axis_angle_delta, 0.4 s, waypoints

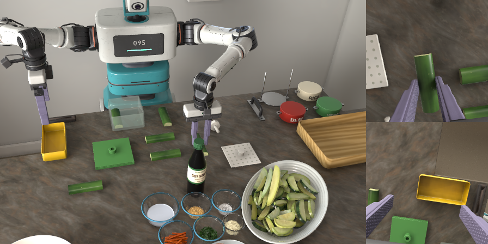R 460 -353 212, 0 0 -100, -100 -7 0, 128. L 527 181 53, 0 0 -100, 7 -100 0, 33. Base. Camera 1623 -128 1022, -77 17 -61, 19 98 3

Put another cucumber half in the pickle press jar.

right position: 0.0 0.0 0.0
left position: -10.7 -10.5 5.2; rotation: -0.31 0.88 0.37 0.1; gripper: 3.1
base: 0.0 0.0 0.0
